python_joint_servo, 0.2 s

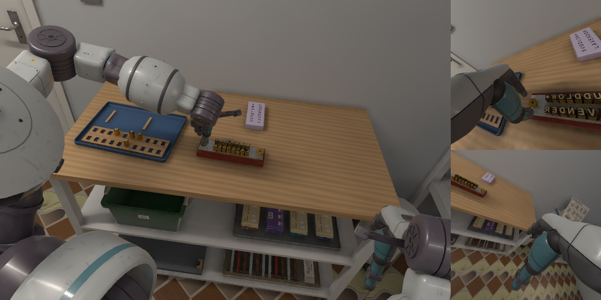R joints 14 64 63 123 80 -100 10, 469 -596 237, 0 0 -100, 100 0 0, 119, tips 21 -13 152, 30 130 154, 6 130 155. L joints 136 18 -107 100 67 -98 126, 774 -11 74, 3 2 -100, -70 -71 -3, 20, tips 21 -30 153, 22 -86 155, 9 -54 93. Torso joints 311. Base. Camera 20 -418 831, 67 27 -69, 43 -90 6
right.servo_j([0.246, 1.120, 1.098, 2.150, 1.397, -1.738, 0.171])
right.gripper.move(0.119)
right.move_thumb(0.021, -0.013, 0.152)
right.move_index(0.030, 0.130, 0.154)
right.move_middle(0.006, 0.130, 0.155)
left.servo_j([2.378, 0.320, -1.870, 1.737, 1.169, -1.707, 2.203])
left.gripper.move(0.020)
left.move_thumb(0.021, -0.030, 0.153)
left.move_index(0.022, -0.086, 0.155)
left.move_middle(0.009, -0.054, 0.093)
torso.move(0.311)
base.move(0.000, 0.000, 0.000)

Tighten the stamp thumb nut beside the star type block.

left.servo_j([2.377, 0.319, -1.871, 1.736, 1.169, -1.707, 2.199])
left.move_thumb(0.021, -0.029, 0.153)
left.move_index(0.022, -0.087, 0.155)
